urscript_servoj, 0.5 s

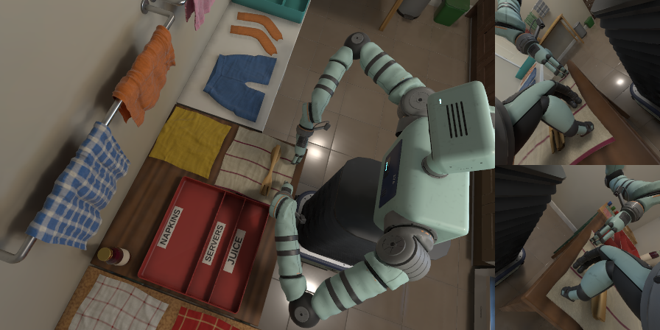R joints 79 64 -88 124 95 -40 -7, 373 -87 18, 0 0 -100, 0 100 0, 39, tips 13 13 105, 18 65 106, 4 65 105. L joints 44 53 -45 122 99 -76 -5, 379 93 19, 0 0 -100, -1 100 0, 39, tips 13 -13 104, 17 -65 105, 3 -65 105. Torso joints 201. Base. Camera 501 429 1024, 4 -38 -92, -95 -31 8
servoj([1.3726, 1.1167, -1.5388, 2.1587, 1.6515, -0.6947, -0.1294]) # right
rq_move(130) # right
set_thumb([0.013, 0.013, 0.105]) # right
set_index([0.018, 0.065, 0.106]) # right
set_middle([0.004, 0.065, 0.105]) # right
servoj([0.7756, 0.9200, -0.7897, 2.1266, 1.7222, -1.3332, -0.0832]) # left
rq_move(131) # left
set_thumb([0.013, -0.013, 0.104]) # left
set_index([0.017, -0.065, 0.105]) # left
set_middle([0.003, -0.065, 0.105]) # left
set_torso([0.201])
set_base([0.000, 0.000, 0.0000])

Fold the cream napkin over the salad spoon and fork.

servoj([1.3654, 1.1139, -1.5411, 2.1561, 1.6392, -0.6906, -0.1279]) # right
servoj([0.7701, 0.9167, -0.7923, 2.1241, 1.7142, -1.3298, -0.0881]) # left
rq_move(130) # left
set_index([0.017, -0.066, 0.105]) # left
set_base([0.000, 0.000, -0.0001])
